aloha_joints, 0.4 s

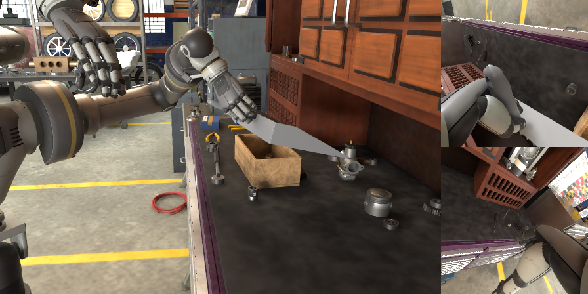R joints 139 11 -90 91 -79 93 -100, 425 78 373, 0 0 -100, 100 0 0, 81, tips 13 -10 103, 18 89 104, 3 90 105, -11 90 102, -24 88 86. L joints -14 89 49 116 79 -93 -47, 412 484 246, 25 71 -66, -63 63 44, 12, tips 12 -24 104, 17 -43 105, 3 -54 105, -10 -47 101, -23 -46 92. Torso joints 353. Camera 927 -253 467, -59 74 -32, 78 63 0
[-0.243, 1.559, 0.853, 2.023, 1.379, -1.625, -0.814, 0.15, 0.012, -0.024, 0.104, 0.017, -0.043, 0.105, 0.003, -0.054, 0.105, -0.010, -0.047, 0.101, -0.023, -0.046, 0.092, 2.426, 0.200, -1.563, 1.587, -1.374, 1.615, -1.747, 1.00, 0.013, -0.010, 0.103, 0.018, 0.089, 0.104, 0.003, 0.090, 0.105, -0.011, 0.090, 0.102, -0.024, 0.088, 0.086, 0.353]

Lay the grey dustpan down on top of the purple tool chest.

[-0.263, 1.450, 0.810, 2.127, 1.329, -1.470, -1.067, 0.00, 0.008, -0.045, 0.097, 0.017, -0.037, 0.103, 0.004, -0.044, 0.101, -0.009, -0.041, 0.098, -0.023, -0.046, 0.092, 2.426, 0.201, -1.563, 1.589, -1.374, 1.615, -1.747, 1.00, 0.013, -0.010, 0.103, 0.018, 0.089, 0.104, 0.003, 0.090, 0.105, -0.011, 0.090, 0.102, -0.024, 0.088, 0.086, 0.353]
